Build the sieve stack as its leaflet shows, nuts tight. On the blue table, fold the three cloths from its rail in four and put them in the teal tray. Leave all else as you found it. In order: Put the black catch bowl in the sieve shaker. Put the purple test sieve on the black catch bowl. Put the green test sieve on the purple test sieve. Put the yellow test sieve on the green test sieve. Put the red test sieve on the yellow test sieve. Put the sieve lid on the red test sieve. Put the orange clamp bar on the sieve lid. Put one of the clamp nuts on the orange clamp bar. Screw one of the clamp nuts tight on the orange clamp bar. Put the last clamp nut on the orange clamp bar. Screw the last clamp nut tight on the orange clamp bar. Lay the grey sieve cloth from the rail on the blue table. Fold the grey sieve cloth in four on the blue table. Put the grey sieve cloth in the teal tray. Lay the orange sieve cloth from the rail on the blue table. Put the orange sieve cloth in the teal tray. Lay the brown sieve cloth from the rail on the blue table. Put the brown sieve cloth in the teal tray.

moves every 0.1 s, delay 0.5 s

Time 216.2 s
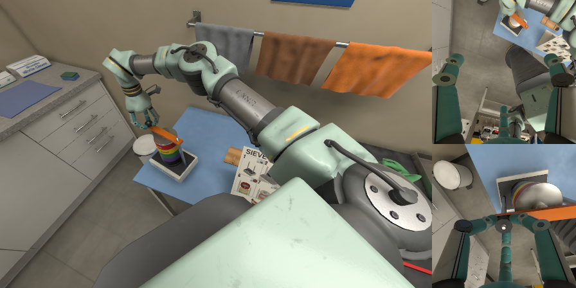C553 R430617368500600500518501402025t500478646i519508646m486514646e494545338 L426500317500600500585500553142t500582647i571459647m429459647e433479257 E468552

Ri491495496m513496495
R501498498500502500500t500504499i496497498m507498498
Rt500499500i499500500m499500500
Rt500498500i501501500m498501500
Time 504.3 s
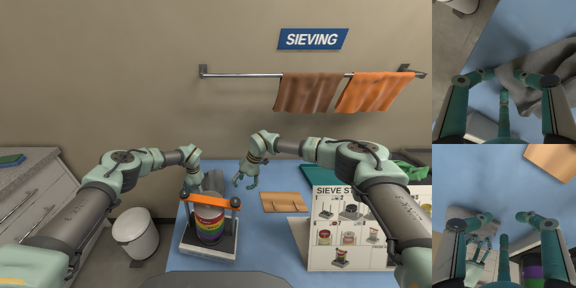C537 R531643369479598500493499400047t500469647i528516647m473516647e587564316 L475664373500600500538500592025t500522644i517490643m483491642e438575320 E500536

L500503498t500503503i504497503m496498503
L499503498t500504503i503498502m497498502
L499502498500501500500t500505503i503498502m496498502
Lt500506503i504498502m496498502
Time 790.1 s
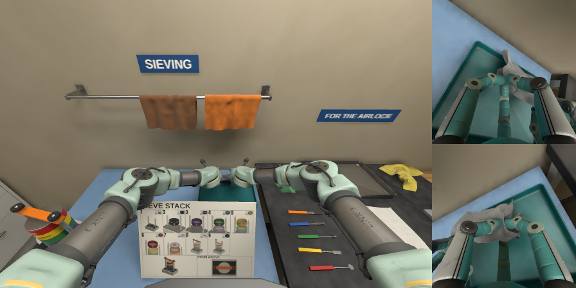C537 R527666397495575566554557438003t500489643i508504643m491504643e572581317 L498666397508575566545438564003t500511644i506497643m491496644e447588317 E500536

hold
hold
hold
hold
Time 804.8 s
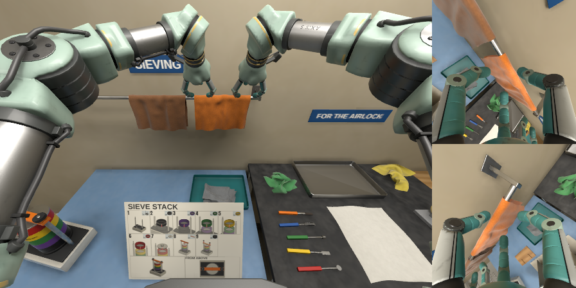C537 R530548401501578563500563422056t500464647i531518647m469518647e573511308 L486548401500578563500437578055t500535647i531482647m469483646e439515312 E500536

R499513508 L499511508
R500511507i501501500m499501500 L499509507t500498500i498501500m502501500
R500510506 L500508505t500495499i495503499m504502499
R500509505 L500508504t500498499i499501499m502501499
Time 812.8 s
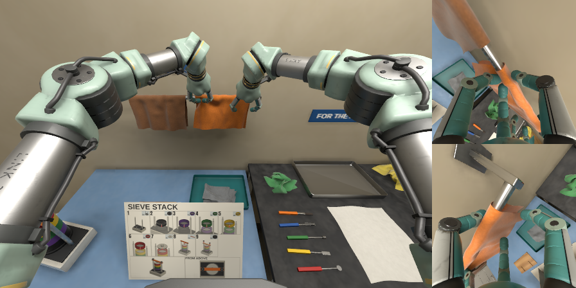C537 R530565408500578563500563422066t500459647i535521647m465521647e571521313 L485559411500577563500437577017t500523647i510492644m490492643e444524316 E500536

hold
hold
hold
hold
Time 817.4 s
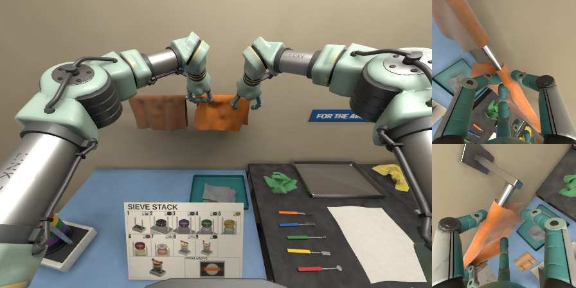C537 R530562407500578563500563422066t500459646i535521647m465521647e572519312 L485559411500577563500437577016t500523647i510492643m490492643e444524316 E500536

hold
hold
Rt500508498
hold
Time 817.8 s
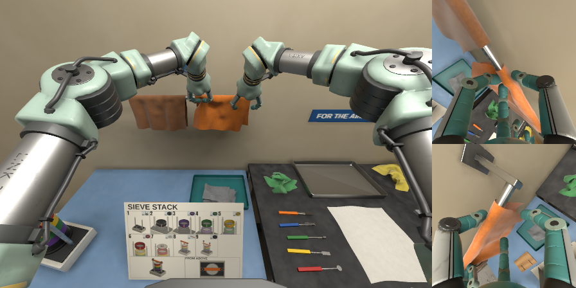C537 R530562407500578563500563422066t500459646i535521647m465521647e572519312 L485559411500577563500437577016t500523647i510492643m490492643e444524316 E500536

hold
hold
hold
hold
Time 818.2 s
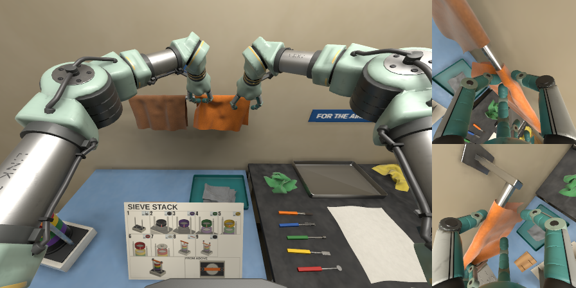C537 R530562407500577563500563423066t500459647i535521647m465521647e572519312 L485559411500577563500437577016t500523647i510492643m490492643e444524316 E500536

hold
hold
hold
hold
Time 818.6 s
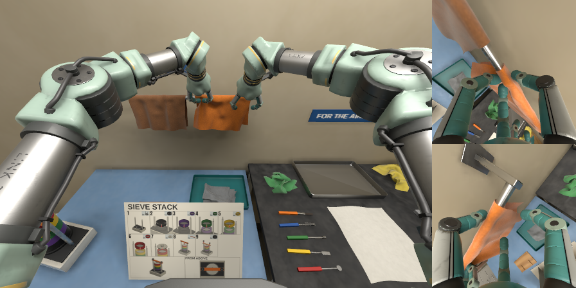C537 R530562407500578563500563422066t500459646i535521647m465521647e572519312 L485559411500577563500437577016t500523647i510492643m490492643e444524316 E500536

Rt500508499
hold
hold
hold
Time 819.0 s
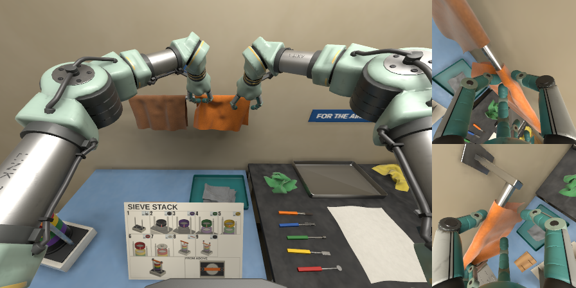C537 R530562407500578563500563422066t500459646i535521647m465521647e572519312 L485559411500577563500437577016t500523647i510492643m490492643e444524316 E500536

hold
hold
hold
hold
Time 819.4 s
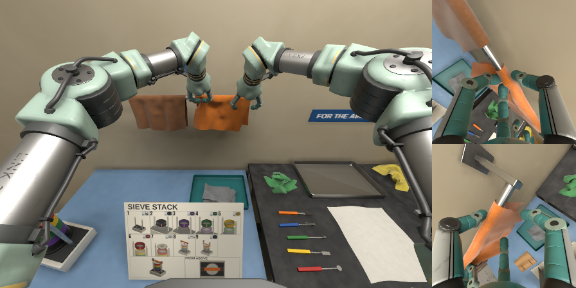C537 R530562407500577563500563423066t500459647i535521647m465521647e572519312 L485559411500577563500437577016t500523647i510492643m490492643e444524316 E500536

Rt500508498
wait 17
Rt500508499
hold
hold
hold
hold
hold
hold
hold
hold
hold
hold
Rt500507498
hold
hold
hold
hold
hold
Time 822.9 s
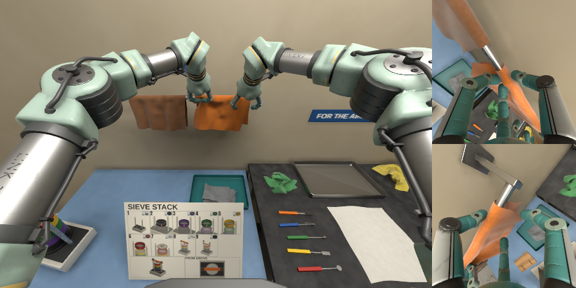C537 R530562407500577563500563423066t500459647i535521647m465521647e572519312 L485559411500577563500437577016t500523647i510492643m490492643e444524316 E500536

Rt500508499
hold
hold
hold
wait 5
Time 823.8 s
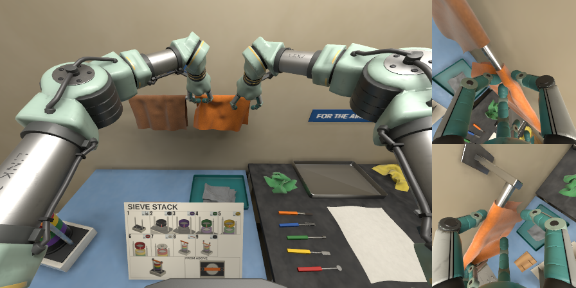C537 R530562407500577563500563423066t500459647i535521647m465521647e572519312 L485559411500577563500437577016t500523647i510492643m490492643e444524316 E500536

hold
hold
hold
hold
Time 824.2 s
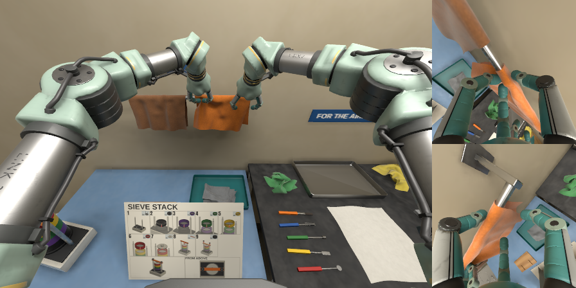C537 R530562407500577563500563423066t500459647i535521647m465521647e572519312 L485559411500577563500437577016t500523647i510492643m490492643e444524316 E500536

Rt500507499
hold
hold
hold
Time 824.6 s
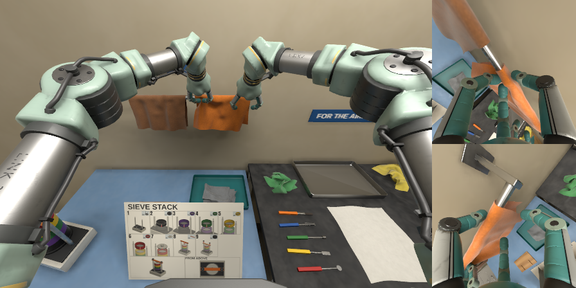C537 R530562407500577563500563423066t500459647i535521647m465521647e572519312 L485559411500577563500437577016t500523647i510492643m490492643e444524316 E500536

hold
hold
hold
hold
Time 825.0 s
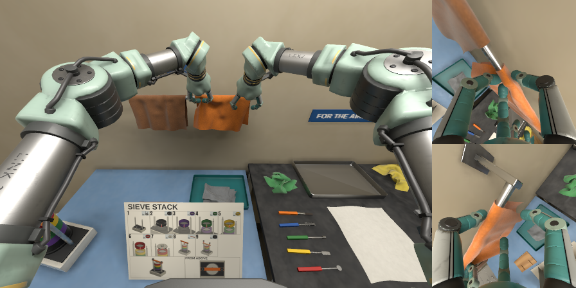C537 R530562407500577563500563423066t500459647i535521647m465521647e572519312 L485559411500577563500437577016t500523647i510492643m490492643e444524316 E500536

hold
hold
Rt500508499
hold
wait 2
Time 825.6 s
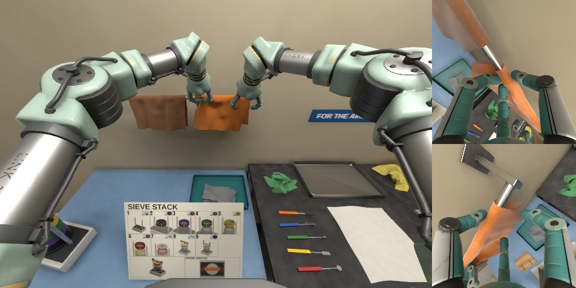C537 R530562407500577563500563423066t500459647i535521647m465521647e572519312 L485559411500577563500437577016t500523647i510492643m490492643e444524316 E500536

hold
hold
hold
hold
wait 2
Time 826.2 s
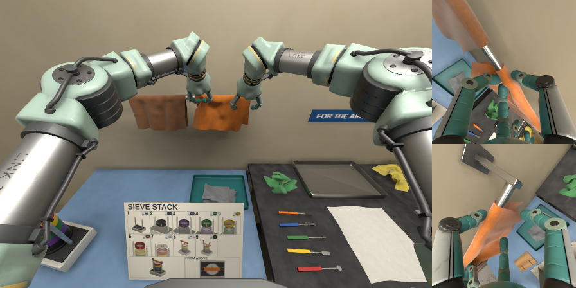C537 R530562407500577563500563423066t500459647i535521647m465521647e572519312 L485559411500577563500437577016t500523647i510492643m490492643e444524316 E500536

hold
hold
hold
hold
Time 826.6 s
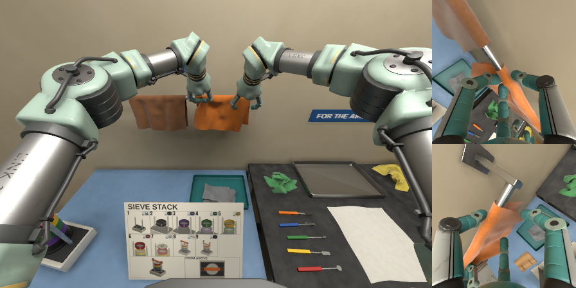C537 R530562407500577563500563423066t500459647i535521647m465521647e572519312 L485559411500577563500437577016t500523647i510492643m490492643e444524316 E500536

hold
Rt500508498
hold
hold
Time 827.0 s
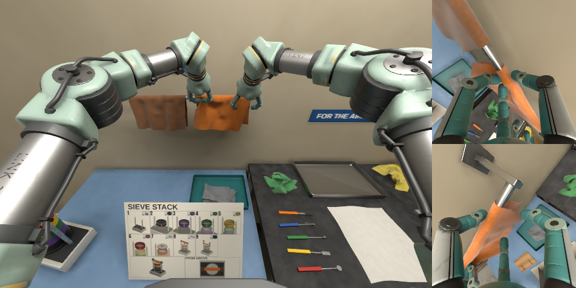C537 R530562407500578563500563422066t500459647i535521647m465521647e572519312 L485559411500577563500437577016t500523647i510492643m490492643e444524316 E500536

hold
hold
hold
hold
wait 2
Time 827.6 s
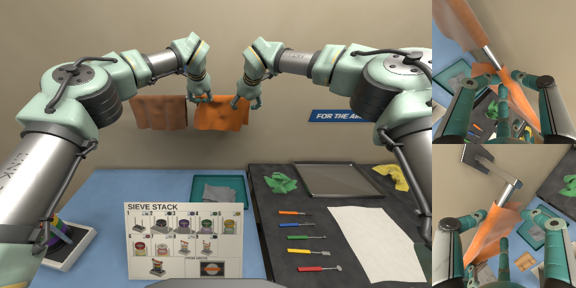C537 R530562407500578563500563422066t500459647i535521647m465521647e572519312 L485559411500577563500437577016t500523647i510492643m490492643e444524316 E500536

hold
hold
hold
hold
hold
